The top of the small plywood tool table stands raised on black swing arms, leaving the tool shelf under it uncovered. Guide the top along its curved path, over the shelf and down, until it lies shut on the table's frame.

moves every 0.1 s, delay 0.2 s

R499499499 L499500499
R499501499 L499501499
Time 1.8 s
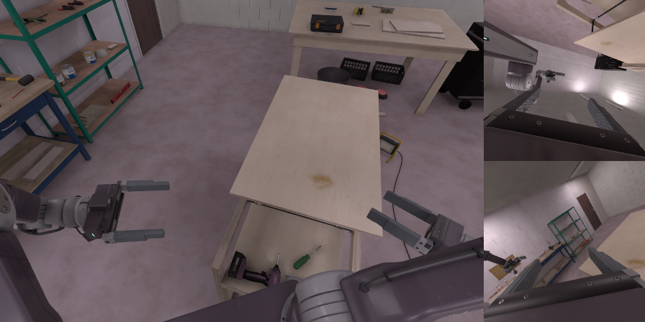C547 R578622332430507571569535564110e590564279 L456621328599507509491495600110e411565292

R499505499e500505500 L499505499e500505500
R499510500e500511500 L499510500e500511500
R499514500e499516500 L499515500e501516500
R499518500e500519500 L499519500e500520500
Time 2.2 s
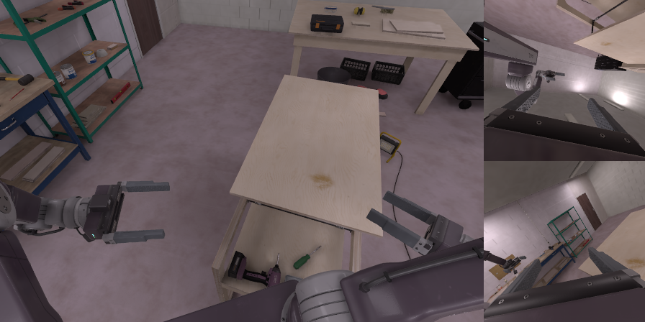C547 R578622332430507571569535563110e590564279 L456622328599507509491495600110e411565292

R499523499e501523500 L499523499e499523501
R499526499e503525500 L499526499e499524502
R499523499e502523500 L499524499e499523501
R499520500e500521500 L499520500e500521500
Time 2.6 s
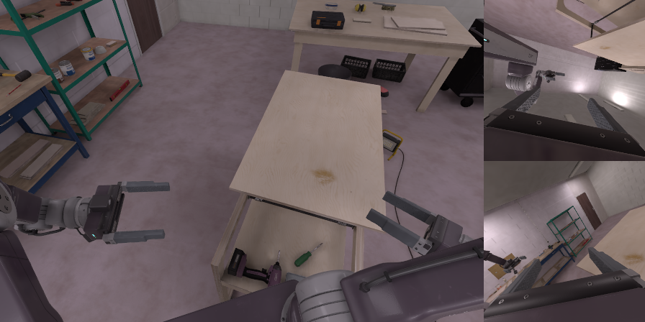C547 R577623332430507571569535564110e590563279 L456622328599507509492495600110e410565292

R499520500e499521500 L499519500e501520500
R499521499e500521500 L500521499e500521500
R500521499e501521500 L500522499e500521500
R500520499e500520500 L499520499e500521500
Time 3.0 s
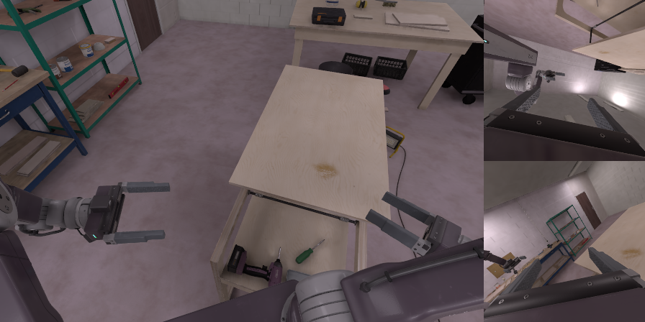C547 R577624332430507571569535564110e591564279 L456623328599507509492495600110e410565292

R499520499e500521500 L499520500e500521500
R499519499e499520500 L499520500e500520500
R499518500e499519500 L499519499e500520499
R499519500e499520500 L499519499e500520499
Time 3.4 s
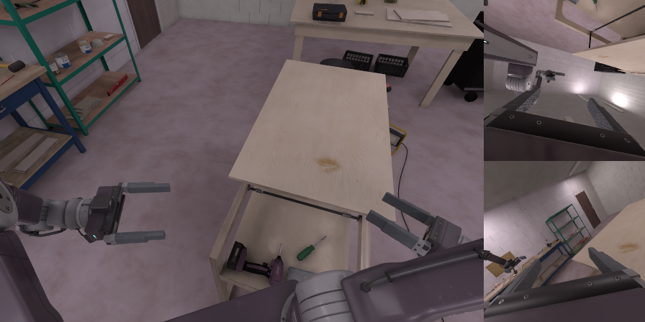C547 R578624332430507571569535564110e591564279 L456623328599507509492495600110e410565293

R499521499e500521500 L499520499e500521500
R499521499e500521500 L499521500e500521500
R499520500e500521500 L499521500e500521500
R499520500e500521500 L499521499e500521500
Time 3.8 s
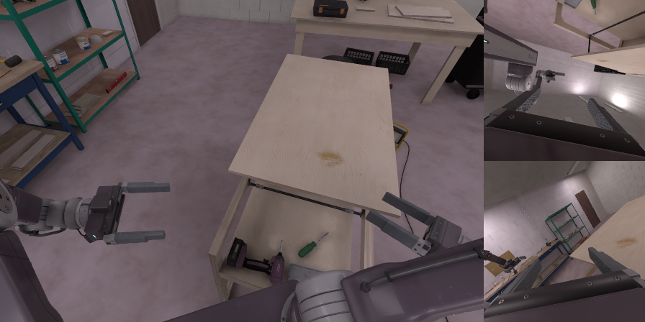C547 R578624332430507571569535563110e591564279 L456623328599507509492495600110e410565292

R499520499e500521500 L499520499e500521500
R499520499e500521500 L499520499e500521500
R499520499e500521500 L500520500e500521500
R500519500e499520500 L500520500e500520500
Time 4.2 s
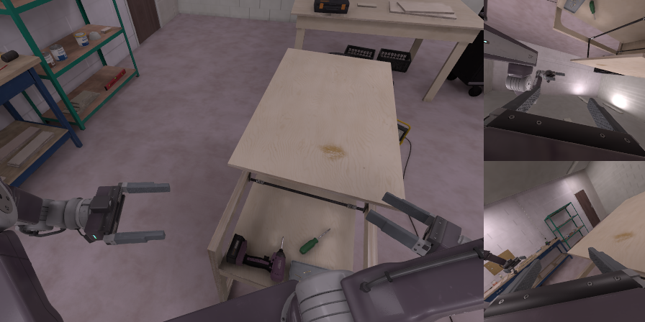C547 R577624332430507571569535564110e591565279 L456623328599507509492495600110e410567292

R500516500e498518500 L499517499e501518499
R499512500e497514500 L499512499e502515497
R499506499e498508500 L499506499e501509498
hold
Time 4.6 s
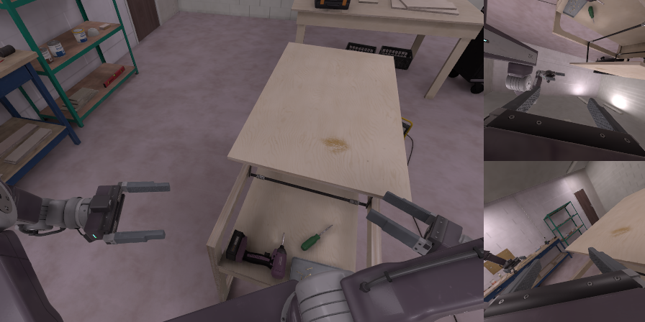C547 R578622332430507571569536563110e590564279 L456622328599507509491496600110e411566292

hold
hold
hold
L505505508506499502467
L511510516512497504500
